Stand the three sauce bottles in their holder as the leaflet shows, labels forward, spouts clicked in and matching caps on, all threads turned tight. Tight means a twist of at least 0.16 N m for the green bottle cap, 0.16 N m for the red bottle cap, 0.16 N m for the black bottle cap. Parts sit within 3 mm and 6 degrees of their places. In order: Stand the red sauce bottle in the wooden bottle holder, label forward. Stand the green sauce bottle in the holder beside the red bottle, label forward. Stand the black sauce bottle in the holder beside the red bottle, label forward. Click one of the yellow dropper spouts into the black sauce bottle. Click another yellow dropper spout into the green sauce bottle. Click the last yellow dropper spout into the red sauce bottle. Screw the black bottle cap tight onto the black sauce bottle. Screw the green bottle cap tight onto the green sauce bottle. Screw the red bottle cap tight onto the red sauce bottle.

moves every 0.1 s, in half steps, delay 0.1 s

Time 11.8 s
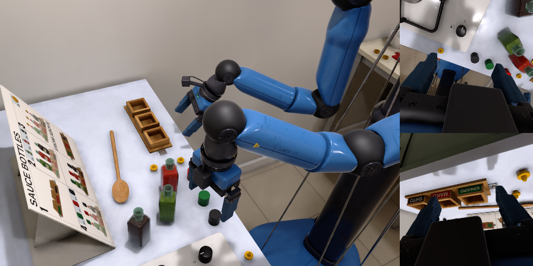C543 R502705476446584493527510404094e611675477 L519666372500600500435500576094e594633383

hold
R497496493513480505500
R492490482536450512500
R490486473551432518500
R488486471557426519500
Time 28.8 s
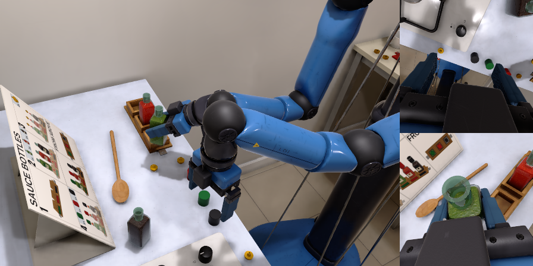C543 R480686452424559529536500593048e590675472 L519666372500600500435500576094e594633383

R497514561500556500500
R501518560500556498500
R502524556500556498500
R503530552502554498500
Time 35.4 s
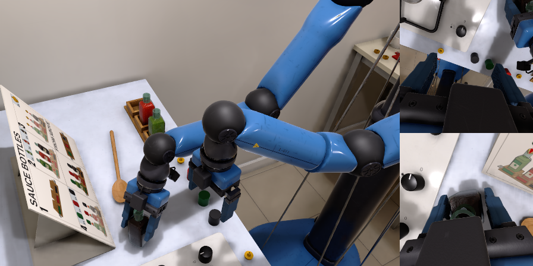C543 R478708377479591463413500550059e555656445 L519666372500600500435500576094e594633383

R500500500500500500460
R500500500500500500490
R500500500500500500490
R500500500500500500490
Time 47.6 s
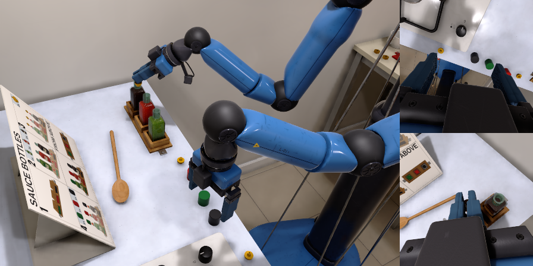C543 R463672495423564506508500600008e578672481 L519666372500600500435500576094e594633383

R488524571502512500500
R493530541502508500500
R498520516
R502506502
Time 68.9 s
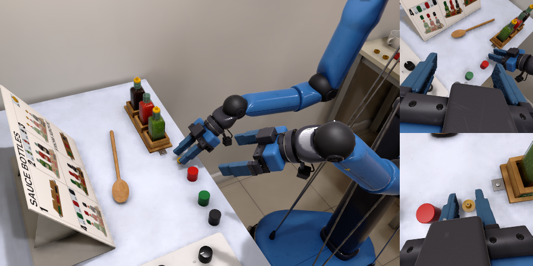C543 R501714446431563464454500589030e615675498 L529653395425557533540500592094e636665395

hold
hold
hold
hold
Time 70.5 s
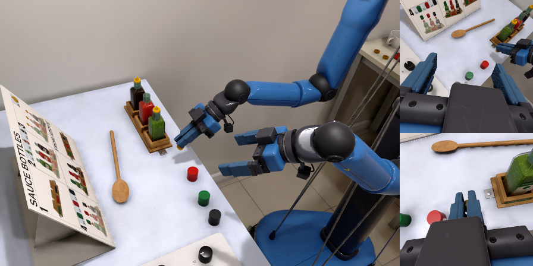C543 R499699450430563467457500590008e615675498 L529653395425557533540500592094e637665395

R463408565500518500500
R455416571500520500500
R449424575500520500500
R441440579500522500500
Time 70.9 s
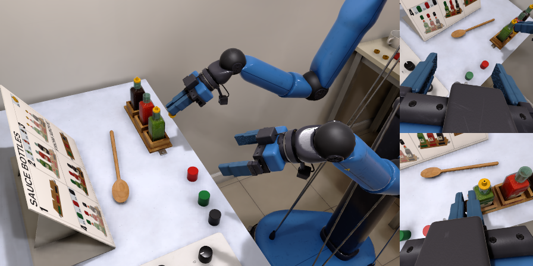C543 R491679465426563476470501595008e607673497 L529653395425557533540500592094e637665395

R433460579502524500500
R429486575502526500500
R431506567500524500500
R451524545500518500500
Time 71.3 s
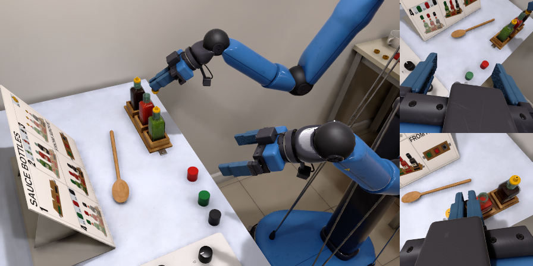C543 R476673482423563490487500599008e594670497 L529653395425557533540500592094e637665395

R476532524500510502500
R492522508
R500508502
hold
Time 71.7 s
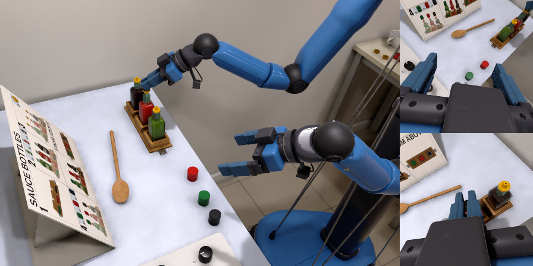C543 R470678487422563495494500600008e591669498 L529653395425557533540500592094e636665395

hold
R500508500
R498516502502500498500
R498520502
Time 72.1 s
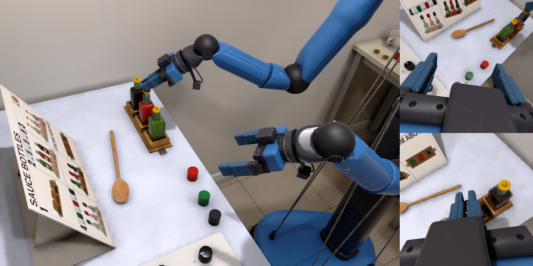C543 R471679487422563495494500600008e591669498 L529653395425557533540500592094e637665395

R500516500500500500500
R502510500
hold
hold
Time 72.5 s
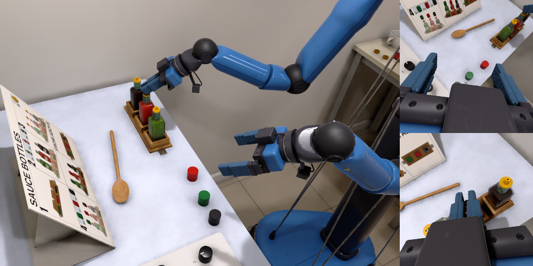C543 R470682487423563495494500600008e592669498 L529653395425557533540500592094e636665395

hold
R500506500
R500514500
R502520500
R502526500
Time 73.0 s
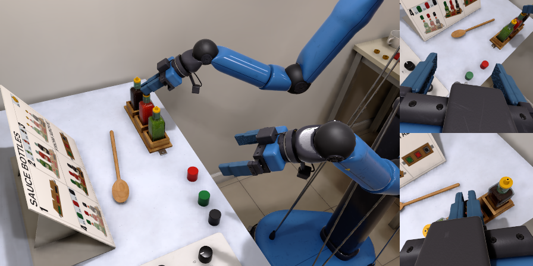C543 R470682487421562495494500600008e592669498 L530653395425557533540500592094e636665395

R500528500
hold
R500518500
R500510500
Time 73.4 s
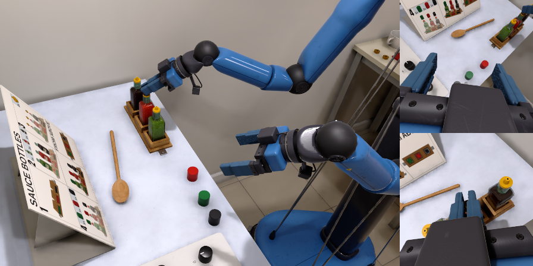C543 R470682487421561495494500600008e593669498 L530653395425557533540500592094e637665395

R500502500
R500496500
R500494500
hold
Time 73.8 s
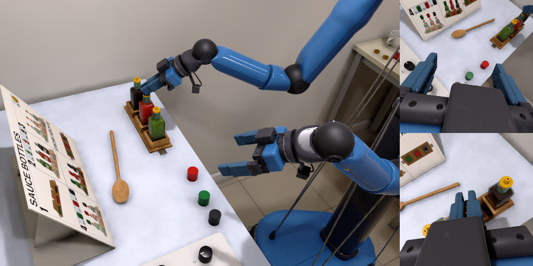C543 R470682487423563495494500600008e592669498 L529653395425557533540500592094e636665395

hold
hold
hold
R502500500
R502504500500500500516
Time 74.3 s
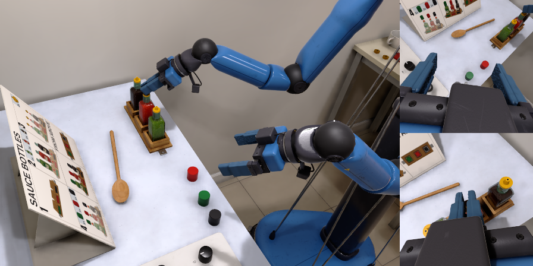C543 R470682487423563495494500600008e592669498 L529653395425557533540500592094e636665395

hold
hold
hold
hold
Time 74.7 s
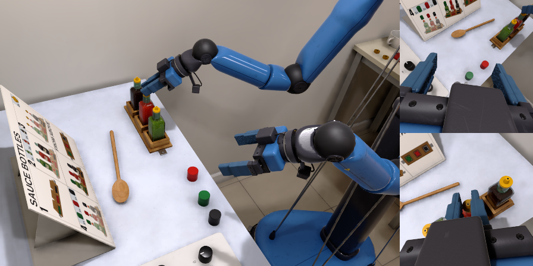C543 R470683487423563495494500600024e592669498 L529653395425557533540500592094e636665395

hold
R500500500
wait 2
R502476496502498500500 L532500482
R508456488504496498500 L565500463
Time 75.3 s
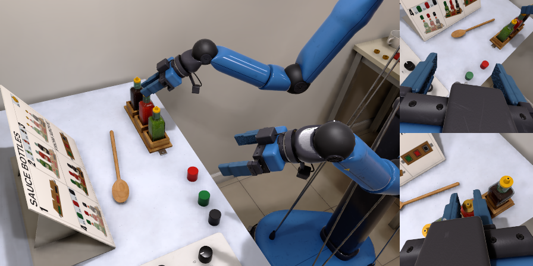C543 R470683487423563495494500600024e592669498 L529653395425557533540500592094e636665395

R525456462512486492500 L589498449
R539466437520476486500 L599498443
R545478425526468484500 L589500449
R547488421528464482500 L569500463
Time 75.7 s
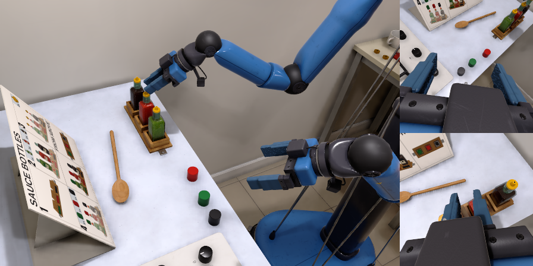C543 R475674479427568493483492598024e589668496 L547653386424557532539500592094e648669393

R547498419526464482500 L536502481
R545506421526462482500
R543512423526460482500 L498500502
R545516423526458480528
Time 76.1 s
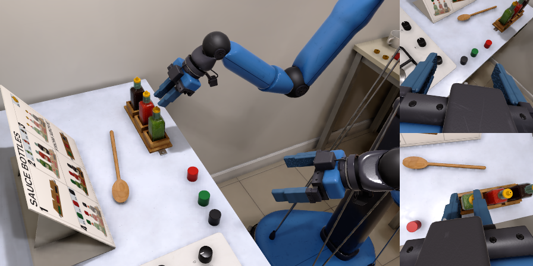C543 R486673462439578490455476586024e588666489 L556653380425557533540500592094e653671393

R547518425524458482500
R547520425524456482500
R547524425522454482500
R547524427520454482500
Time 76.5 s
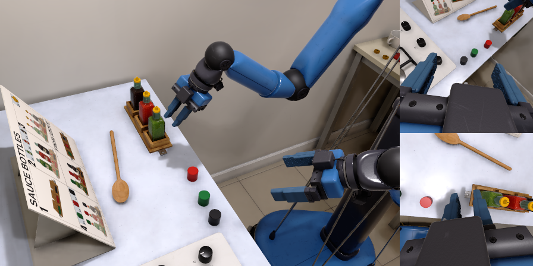C543 R496678445454588489427469561028e586664482 L556653380425557533540500592094e653671393

R547526429520454482500
R545526429520454482500
R547530429518454482500
R547530429516454484500
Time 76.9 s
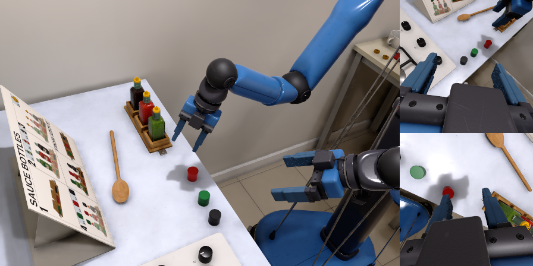C543 R506683429470595490407473526052e584661475 L556653381425557533540500592094e653671393

R547534429514456484500
R547536429514456484500
R549540431512456484500
R549544433510458484500
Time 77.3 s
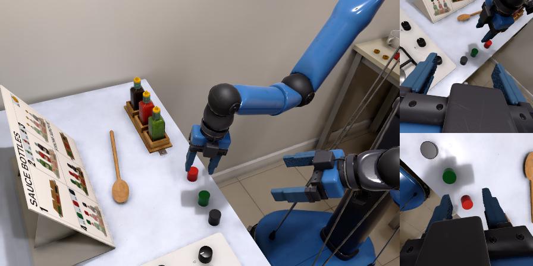C543 R516691413485599494402484490052e583657466 L556653380425557533540500592094e653671393

R545548437508462484500
R541550443506466486500
R531546458504474490500
R518538474502484494500
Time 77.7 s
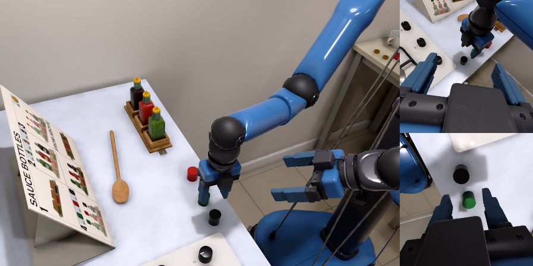C543 R526702399498600499408497461052e583651457 L556653380425557533540500592094e653671393

R508522488
R502506498500498500500
hold
hold
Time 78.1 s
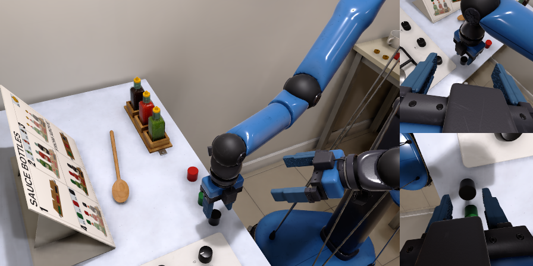C543 R529707395500600500411501454052e582649454 L556653380425557533540500592094e653671393

hold
hold
R500526500
R498552502500500500492
R498558502
